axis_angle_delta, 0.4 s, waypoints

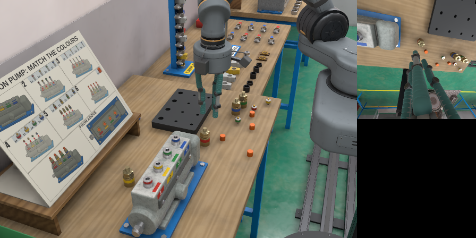R 430 36 909, 1 0 -100, 76 -65 0, 30. Base. Camera 182 950 1512, 30 -78 -56, -94 -34 -3

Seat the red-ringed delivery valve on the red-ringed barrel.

position: -4.6 -14.0 -3.2; rotation: -0.03 0.03 1.00 7.9
base: 0.0 0.0 0.0
